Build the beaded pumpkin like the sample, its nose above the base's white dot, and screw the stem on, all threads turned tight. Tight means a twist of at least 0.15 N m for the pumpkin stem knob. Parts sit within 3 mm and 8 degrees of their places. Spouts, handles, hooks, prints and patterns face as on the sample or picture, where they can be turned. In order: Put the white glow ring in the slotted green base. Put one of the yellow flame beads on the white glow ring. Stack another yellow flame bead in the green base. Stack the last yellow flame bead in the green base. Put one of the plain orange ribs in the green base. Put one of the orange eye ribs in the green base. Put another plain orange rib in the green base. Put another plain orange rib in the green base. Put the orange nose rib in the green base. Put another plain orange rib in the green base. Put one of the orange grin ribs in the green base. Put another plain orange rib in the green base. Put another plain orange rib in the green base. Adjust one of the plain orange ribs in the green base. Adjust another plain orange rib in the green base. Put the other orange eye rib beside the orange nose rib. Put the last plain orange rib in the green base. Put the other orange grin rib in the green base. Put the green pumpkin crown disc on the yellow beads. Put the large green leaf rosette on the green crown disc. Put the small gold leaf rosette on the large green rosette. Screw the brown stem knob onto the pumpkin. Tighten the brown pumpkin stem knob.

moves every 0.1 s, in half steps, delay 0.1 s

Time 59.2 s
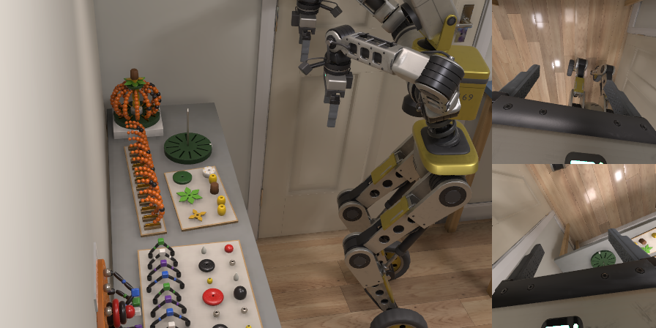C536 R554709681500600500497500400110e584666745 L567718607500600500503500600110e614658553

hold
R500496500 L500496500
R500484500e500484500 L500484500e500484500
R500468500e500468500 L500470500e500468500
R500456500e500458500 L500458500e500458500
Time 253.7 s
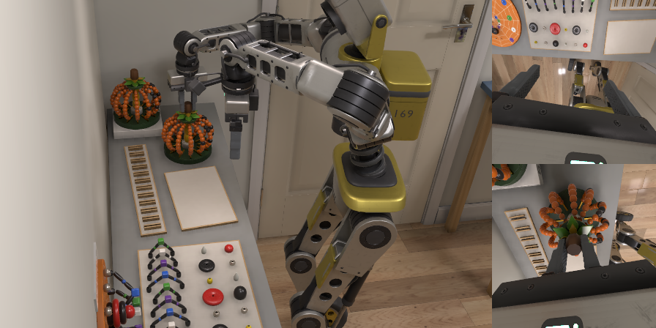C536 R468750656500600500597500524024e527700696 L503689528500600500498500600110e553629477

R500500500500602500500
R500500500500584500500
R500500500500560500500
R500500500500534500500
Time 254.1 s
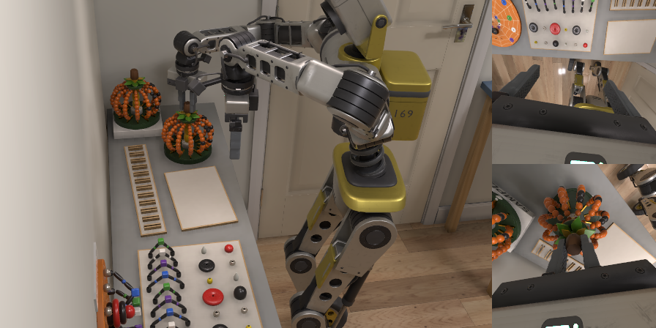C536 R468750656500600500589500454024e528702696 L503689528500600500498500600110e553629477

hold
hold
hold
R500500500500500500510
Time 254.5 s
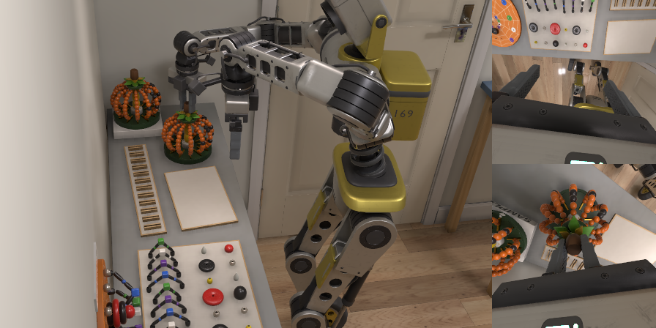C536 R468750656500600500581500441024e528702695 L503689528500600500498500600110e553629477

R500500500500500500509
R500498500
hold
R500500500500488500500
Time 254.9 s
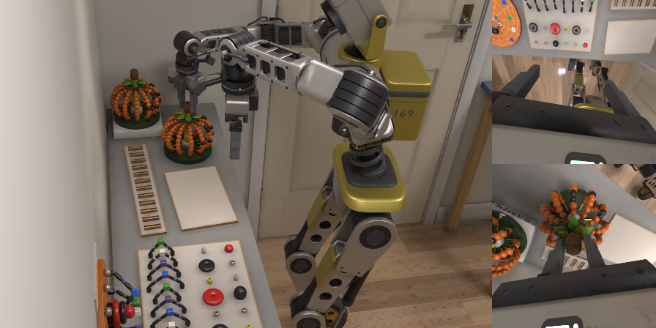C536 R468750656500600500581500441033e528702695 L503689528500600500498500600110e553629477

R500500500500466500500
R500500500500440500500
R500500500500416500500
R500500500500402500500
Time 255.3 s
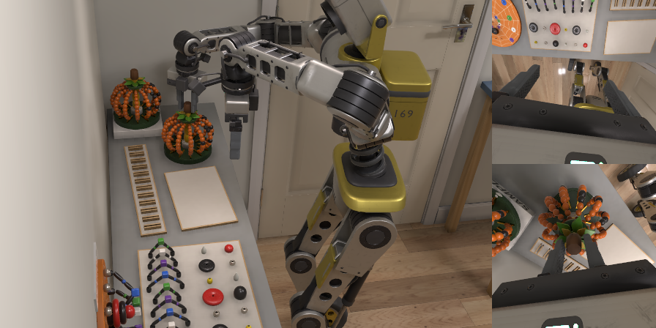C536 R468750656500600500595500470033e528702696 L503689528500600500498500600110e553629477

R499500502500396500500
R499500502500394500500
R500500500500394500500
R500500500500396500500
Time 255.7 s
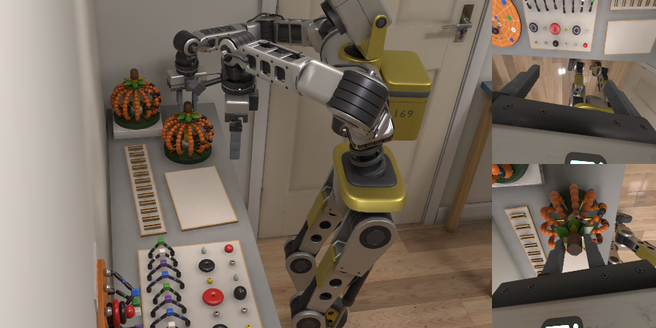C536 R468750656500600500589500546033e527700696 L503689528500600500498500600110e553629477

R500500500500396500500
R500500500500394500500
R501500498500394500500
R500500500499396502500
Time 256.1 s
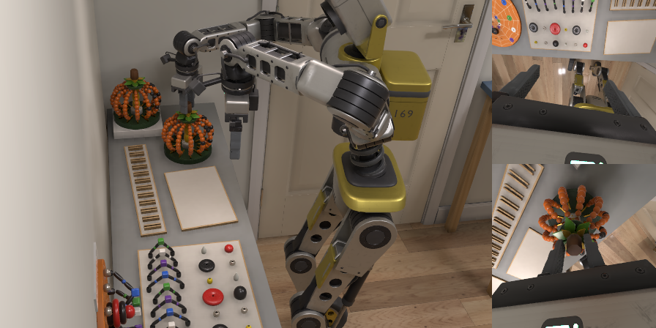C536 R468750656500600500531500595033e527698697 L503689528500600500498500600110e553629477

R500500500500396500500
R500500500500396500500
R500500500500394500500
R500500500500394500500
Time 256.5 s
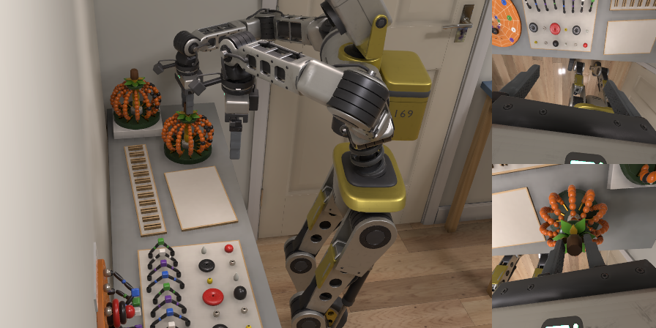C536 R468750656500600500455500589033e527696697 L503689528500600500498500600110e553629477

R500500500500396500500
R500500500500396500500e498486504
R500500500500396500500
R500500500500394500500
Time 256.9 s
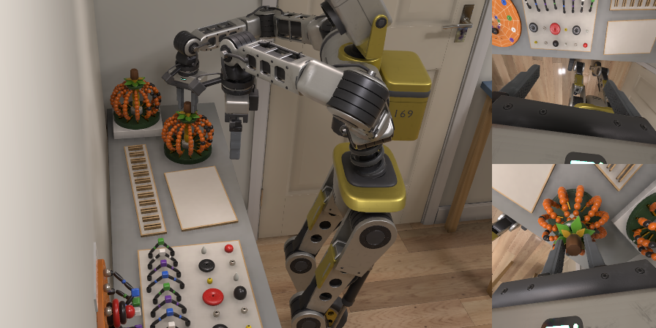C536 R468750656500600500405500531033e527694698 L503689528500600500498500600110e553629477

R500500500500394500500
R500498500500396500500
R500500500500396500500
R500500500500396500500
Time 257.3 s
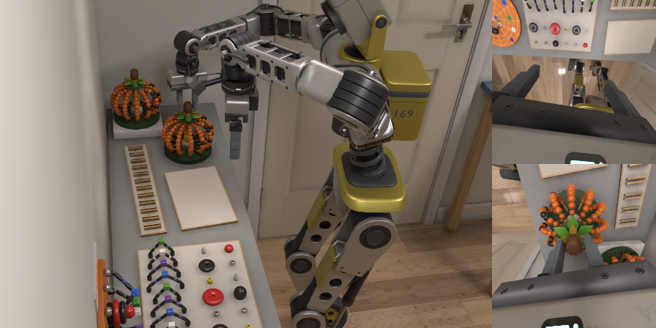C536 R468749656500600500411500455033e527693698 L503689528500600500498500600110e553629477

R500500500500396500500
R500500500500394500500
R500500500500394500500
R500500500500406500500
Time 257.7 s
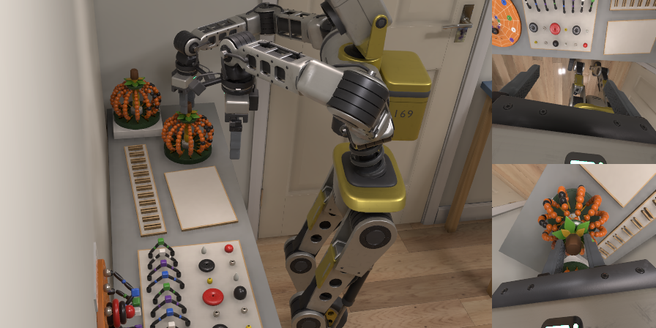C536 R468750656500600500469500405033e526692698 L503689528500600500498500600110e553629477

R500500500500428500500
R499500502500454500500
hold
R500500500502496501500
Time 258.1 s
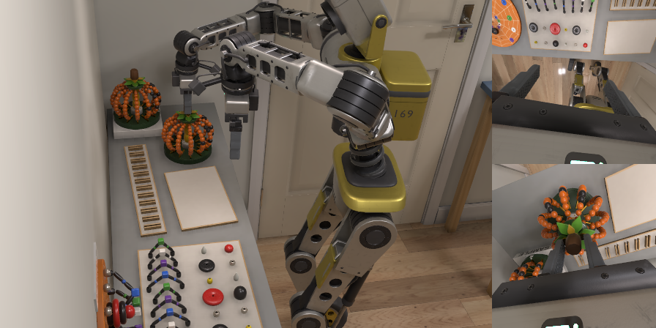C536 R468750656500600499515499401033e526691699 L503689528500600500498500600110e553629477

hold
R500500500500500500467
R500500500
hold
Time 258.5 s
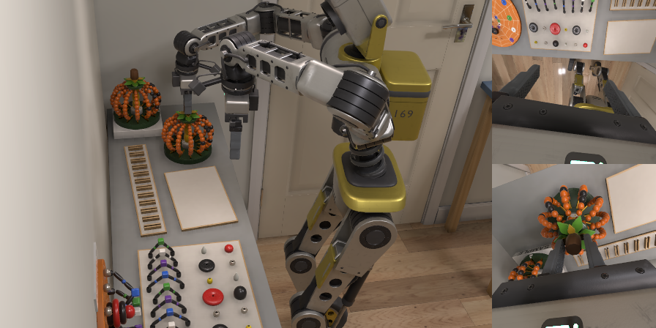C536 R468750656500600500516500401024e526691699 L503689528500600500498500600110e553629477

hold
R500500500500512500500
R500500500500534500500
R500500500500560500500
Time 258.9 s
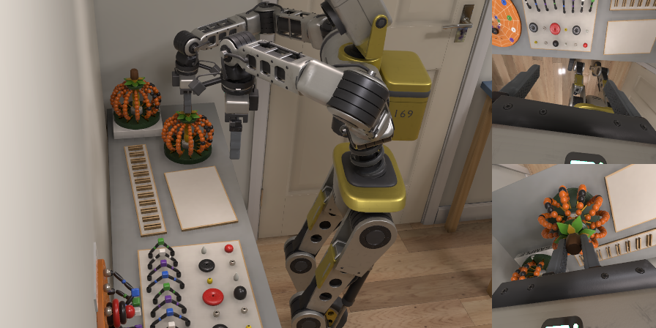C536 R468750656500600500512500401024e526691699 L503689528500600500498500600110e553629477

R500500500500584500500
R501500498500598500500
R501500498500604500500
R501500498500604500500
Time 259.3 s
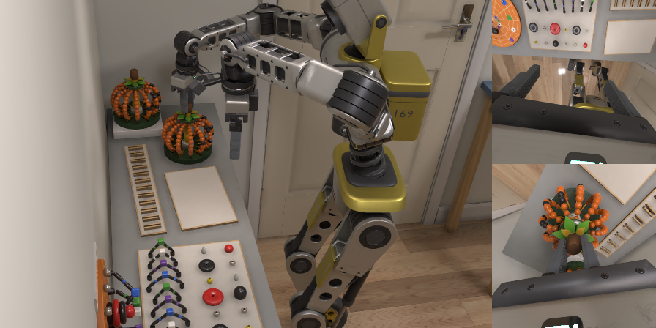C536 R468750657500600500448500415024e526692698 L503689528500600500498500600110e553629477

R501500498498604499500
R501500498498606499500e500500500
R501500498500606500500
R499500497500604500500
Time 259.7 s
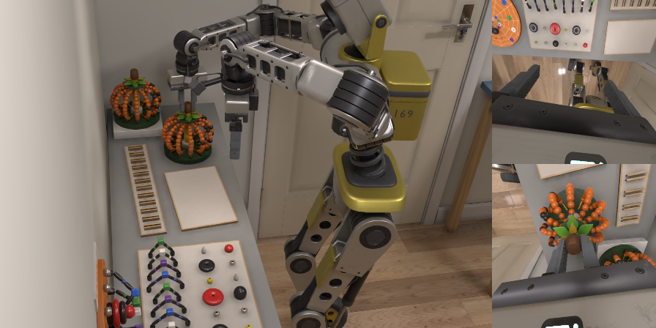C536 R468750657500600500405500467024e527693698 L503689528500600500498500600110e553629477

R499500497500604500500
R499500497500606500500
R499500497500606500500
R499500497499604502500
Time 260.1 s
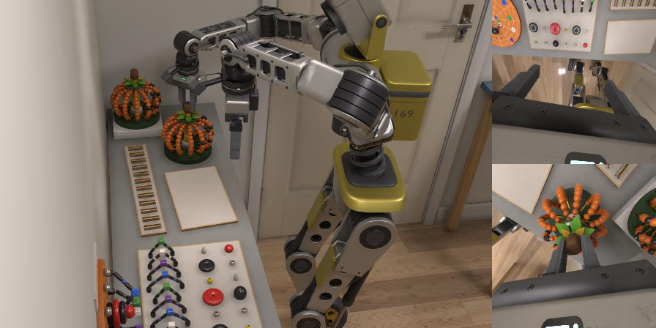C536 R468750657500600500415500553024e527694698 L503689528500600500498500600110e553629477

R499500497499604502500
R498500499499606502500
R498500499500606500500
R496502498500604500500
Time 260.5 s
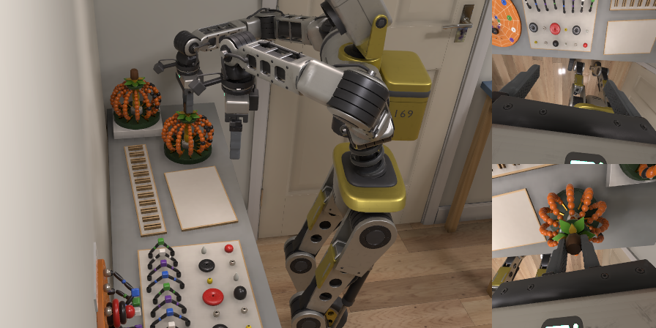C536 R468750657500600500477500597024e527696698 L503689528500600500498500600110e553629477

R498502499500604500500
R498502499499606502500
R498502499500606500500
R497502501500604500500
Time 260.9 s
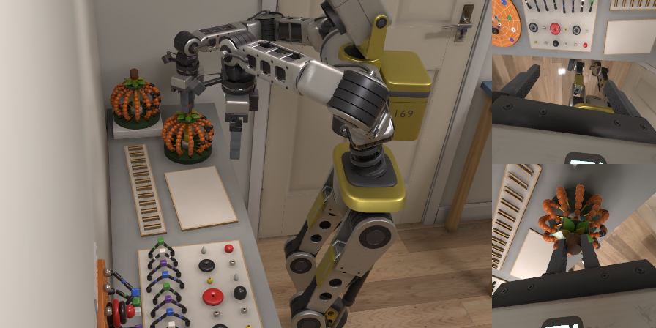C536 R468750656500600500552500585024e527698697 L503689528500600500498500600110e553629477

R497502501500604500500
R497502501502606501500e501504498
R497502501502606501500
R499502502500606500500
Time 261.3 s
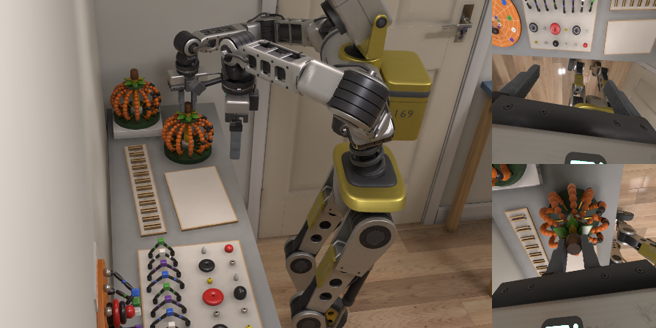C536 R468750656500600500597500523024e527700696 L503689528500600500498500600110e553629477

R499502502500606500500
R499502502500594500500
R499502502500572500500
R500502500500546500500
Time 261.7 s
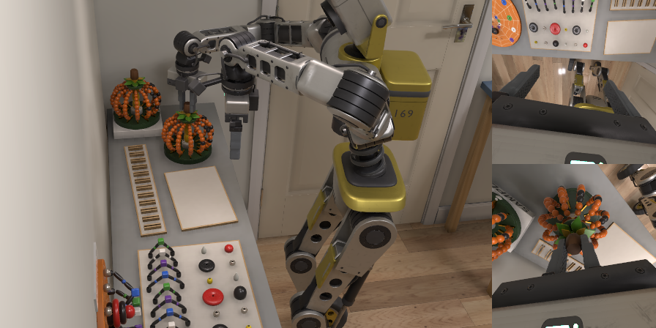C536 R468750656500600500588500453024e528701696 L503689528500600500498500600110e553629477

R500502500500520500500
hold
hold
R500500500500500500510
R500500500500500500509
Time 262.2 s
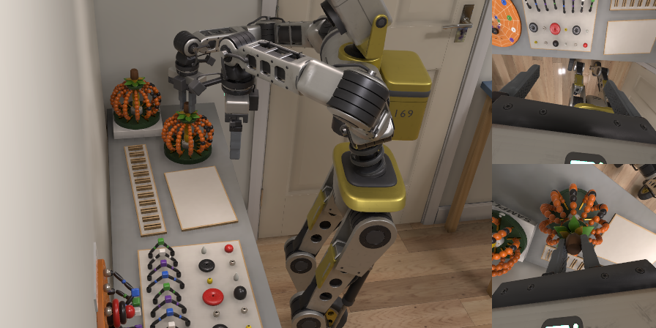C536 R468750656500600500581500441024e528702696 L503689528500600500498500600110e553629477

hold
hold
R500498500500488500500
R500498500500466500500
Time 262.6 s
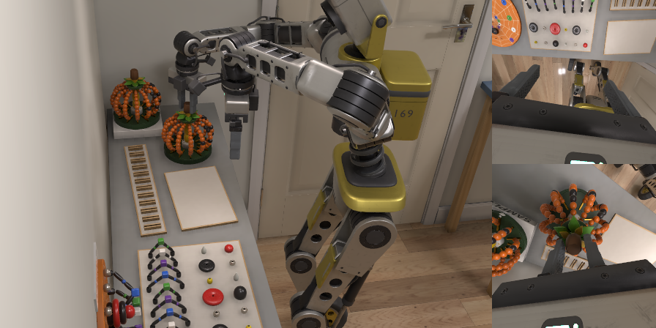C536 R468750656500600500581500442033e528702696 L503689528500600500498500600110e553629477

R500500500500440500500
R500500500500416500500
R499500502500402500500
R499500502500396500500
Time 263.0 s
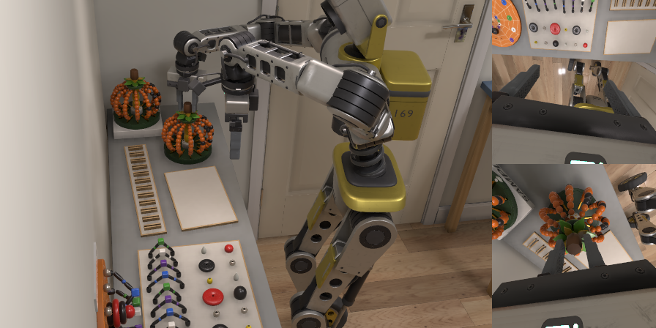C536 R468750656500600500599500488033e528701696 L503689528500600500498500600110e553629477

R500500500500394500500
R500500500500394500500
R500500500500396500500
R500500500500396500500
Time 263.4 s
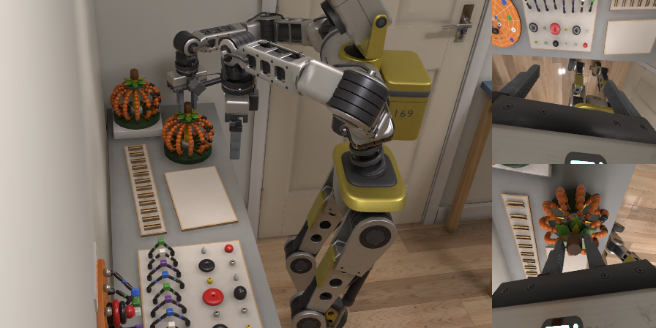C536 R468750656500600500578500562033e527699697 L503689528500600500498500600110e553629477

R501500498500394500500
R501500498500394500500
R500500500500396500500
R499500502500396500500
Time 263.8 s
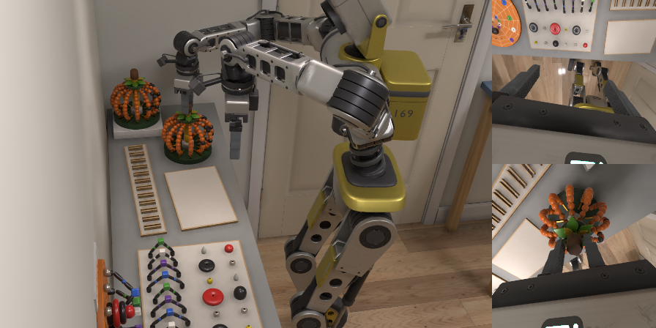C536 R468750656500600500512500599033e527697697 L503689528500600500498500600110e553629477

R499500502500396500500
R500500500500396500500
R500500500500394500500
R500500500498394499500
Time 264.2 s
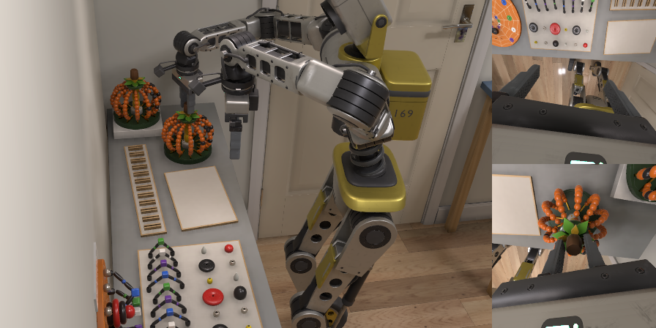C536 R468750656500600500438500579033e527696697 L503689528500600500498500600110e553629477

R500500500498396499500
R500500500500396500500
R500500500500394500500
R500500500500394500500
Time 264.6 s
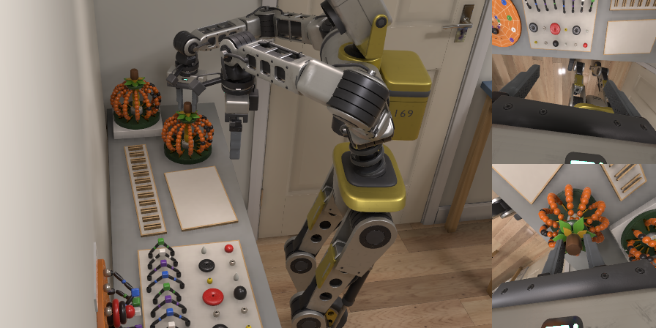C536 R468750656500600500401500512033e527694698 L503689528500600500498500600110e553629477

R500500500500396500500
R501500498500396500500
R500500500500406500500
R500500500500428500500
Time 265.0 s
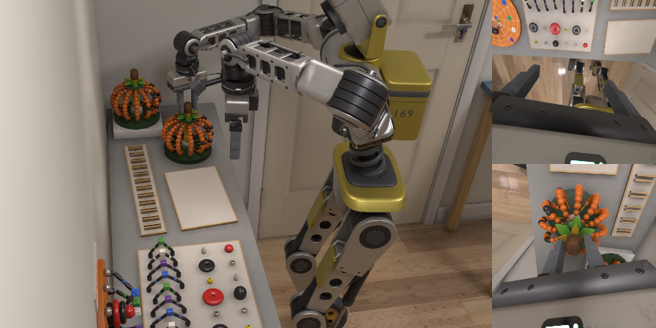C536 R468750656500600500421500439033e526693698 L503689528500600500498500600110e553629477

R500500500500454500500
R500500500500480500500
hold
hold
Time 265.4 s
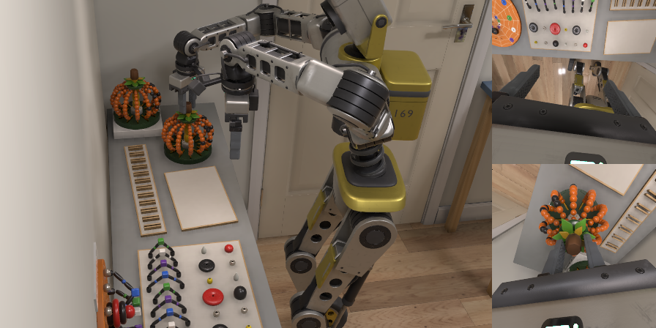C536 R468750656500600500441500419033e526693698 L503689528500600500498500600110e553629477

R500500500500500500467
hold
hold
hold
R500500500500504500500
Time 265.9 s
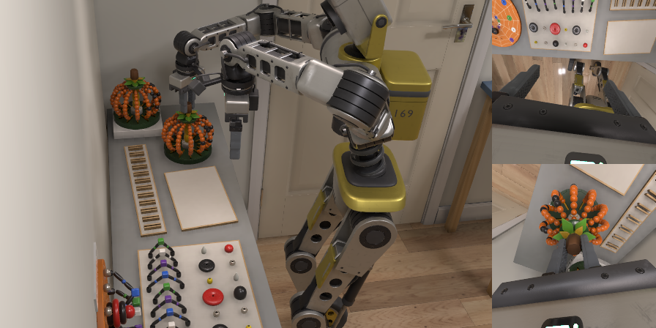C536 R468750657500600500441500419024e526693698 L503689528500600500498500600110e553629477

R500500500500522500500e499492502
R500500500500544500500
R500500500500570500500
R498502499500590500500
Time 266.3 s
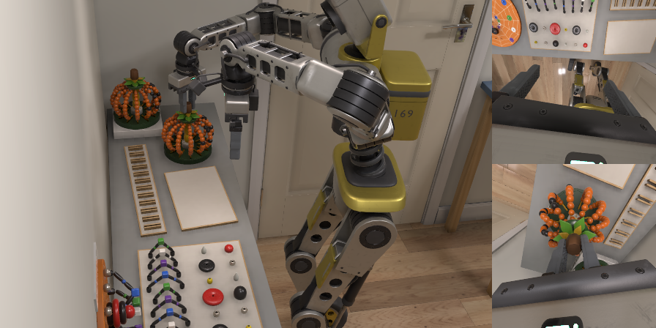C536 R468750657500600500429500430024e526692698 L503689528500600500498500600110e553629477

R498502499500598500500
R498502499500600500500
R498502499500600500500
R500502500500602500500
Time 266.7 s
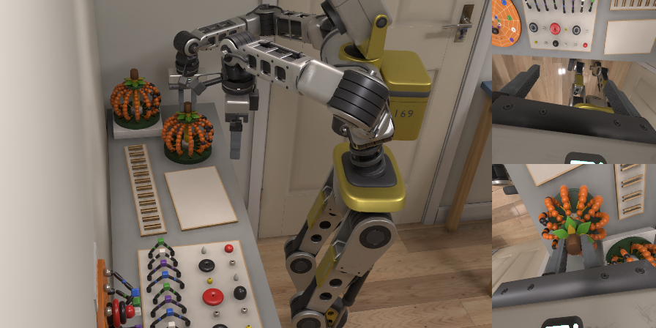C536 R468750657500600500400500493024e526693698 L503689528500600500498500600110e553629477

R498502499500602500500
R498504499500600500500
R498504499500600500500
R498504499500602500500
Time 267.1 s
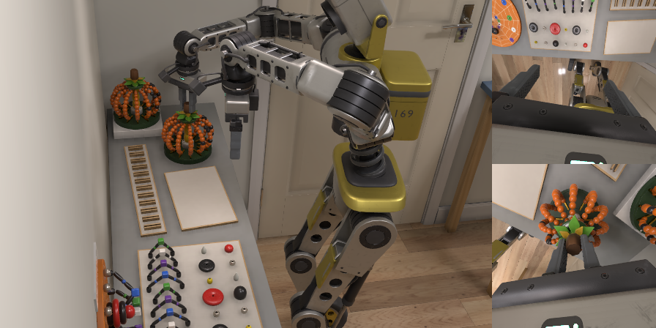C536 R468750657500600500417500556024e527695698 L503689528500600500498500600110e553629477

R498504499500602500500
R498504499500600500500
R498504499500600500500
R498506499500602500500
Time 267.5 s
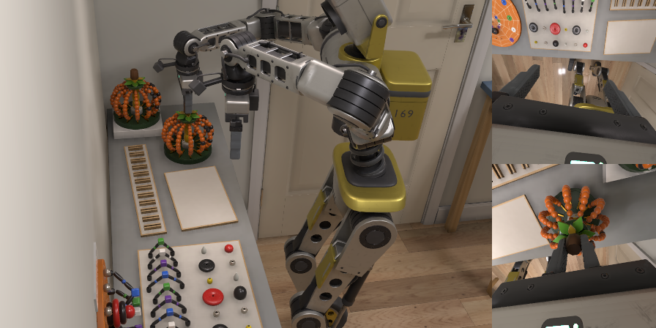C536 R468750656501600500487500599024e527696697 L503689528500600500498500600110e553629477

R498506499500602500500
R498506499502600501500
R498506499502600501500
R498506499500600500500
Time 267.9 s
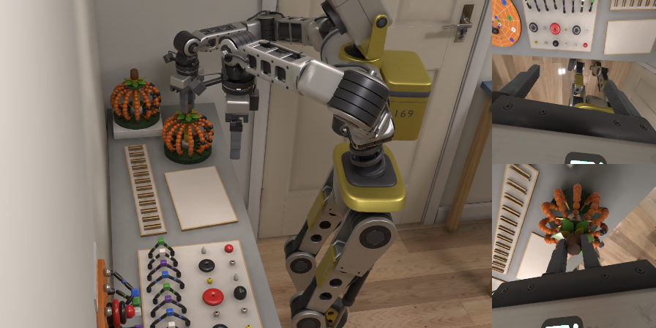C536 R468750656500600500558500581024e527698697 L503689528500600500498500600110e553629477

R498506499500592500500
R498508499500580500500
R500508500500566500500
R500508500500556500500
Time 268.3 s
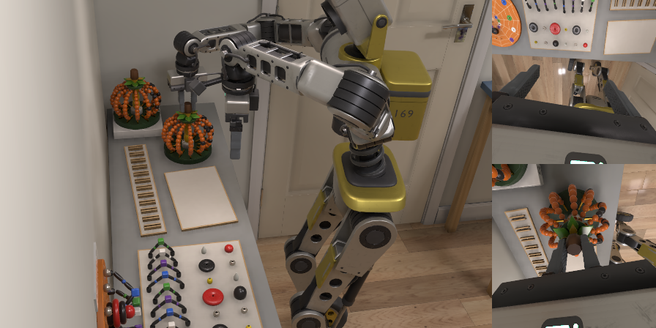C536 R468750657500600500596500527024e527700696 L503689528500600500498500600110e553629477

R498506499500544500500e502500501
R498506499500530500500
R500506500500516500500
hold
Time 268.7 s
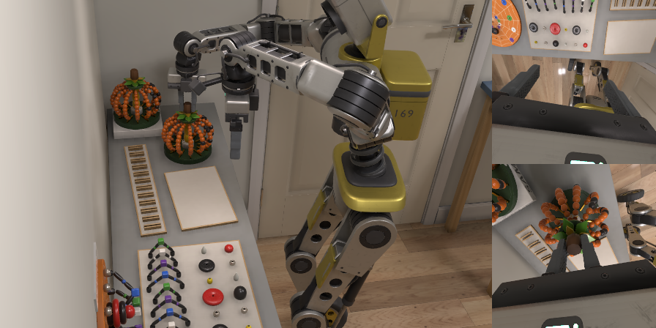C536 R468750656500600500600500496024e527700696 L503689528500600500498500600110e553629477

R500506500498504499500
hold
hold
R500502500500500500500
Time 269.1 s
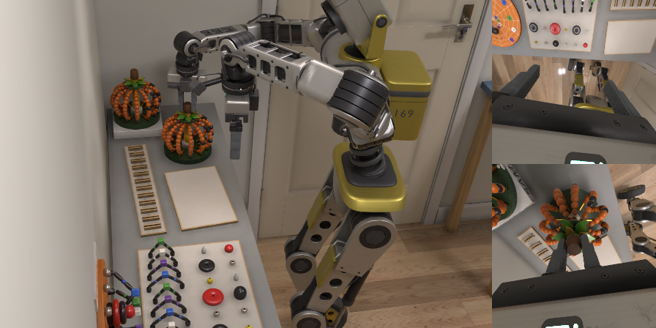C536 R468750656500600500600500493024e528700696 L503689528500600500498500600110e553629477

R500500500500500500510
R500500500500500500509
hold
hold
R500496500
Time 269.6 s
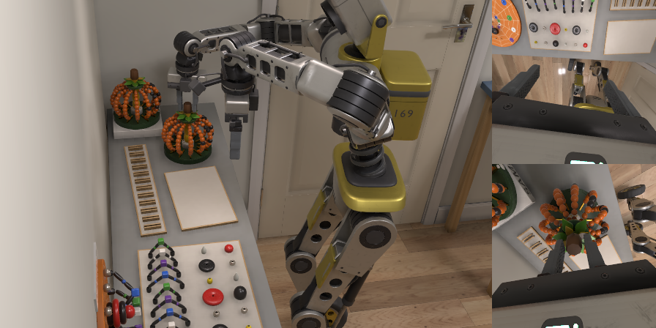C536 R468750656500600500600500493033e528700696 L503689528500600500498500600110e553629477

R500484500
R500468500
R502448501500498500500
R505432503500492500500
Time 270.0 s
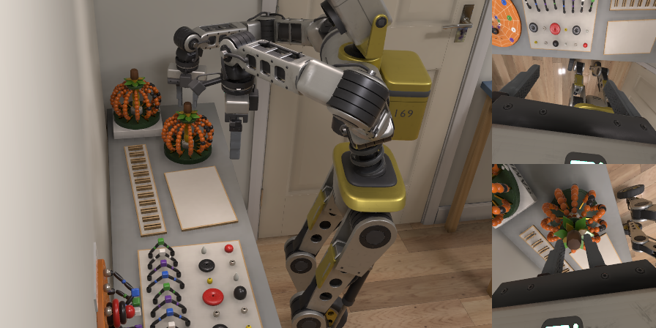C536 R468745656500600500600500493033e527699696 L503689528500600500498500600110e553629477

R522432504500474500500
R543442507500456500540
R568456514500438500540
R588466519500426500540
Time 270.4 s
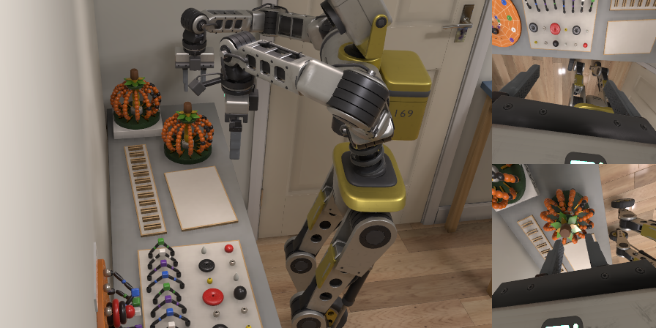C536 R473733657500600500599500511038e529694700 L503689528500600500498500600110e553629477

R595480518501426498511
R588490514501436498500
R566500511499458497500
R540508508499480497500
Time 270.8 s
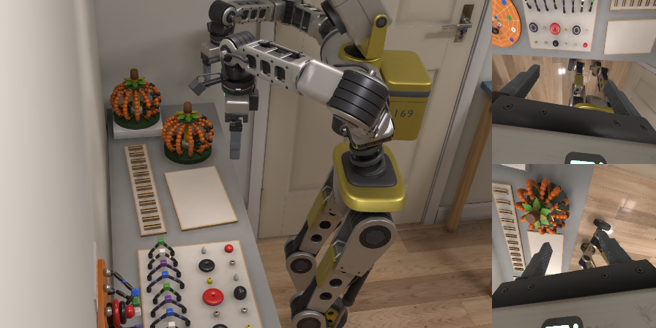C536 R493727661499600500578500563080e543688709 L503689528500600500498500600110e553629477

R518506504
hold
R500500500500500500500
hold
R500502500
hold
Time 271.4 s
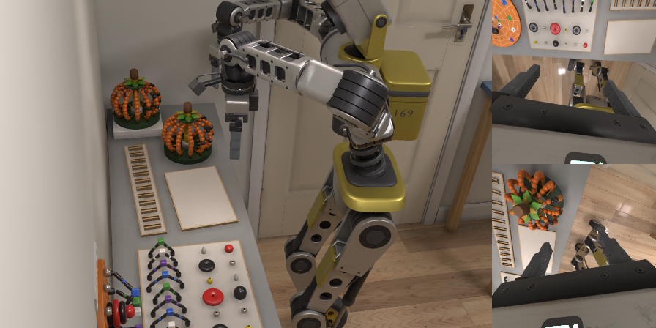C536 R497728662500600500575500567080e548686712 L503689528500600500498500600110e553629477

hold
hold
hold
hold
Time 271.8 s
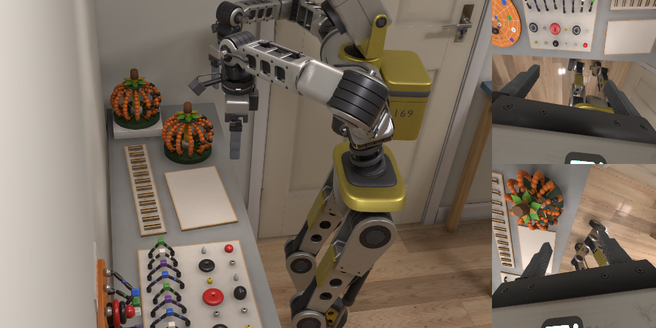C536 R497728662500600500575500567080e548686712 L503689528500600500498500600110e553629477

hold
hold
hold
hold
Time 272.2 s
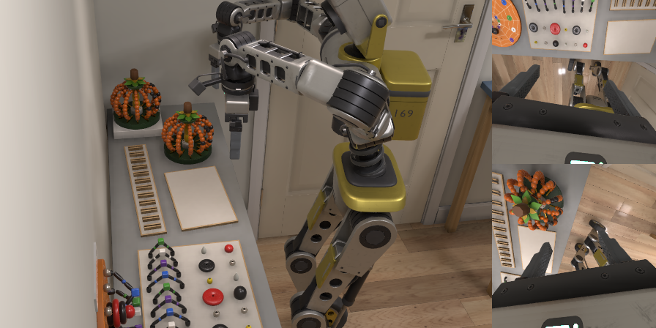C536 R497728662500600500575500567080e548686712 L503689528500600500498500600110e553629477

done
